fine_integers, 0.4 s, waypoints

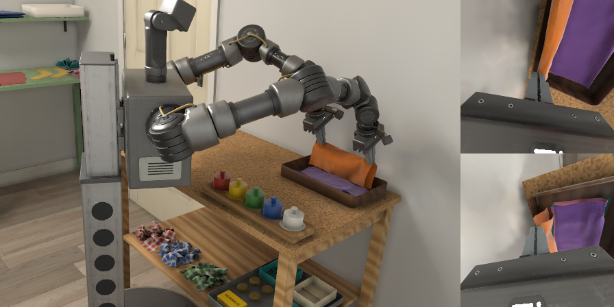R 754 -91 120, 36 22 -90, -81 -41 -43, 2. L 657 91 125, 36 22 -91, -81 -41 -42, 2. Base. Camera -91 -1386 687, 25 90 -36, 97 -24 6
75388,-9101,11983,-23401,14191,-2823,223,65709,9052,12545,-23437,14273,-2814,243,0,0,0

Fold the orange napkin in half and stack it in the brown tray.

73337,-10227,10829,-23413,14201,-2816,513,63607,8027,11210,-23438,14272,-2794,421,1,0,-6
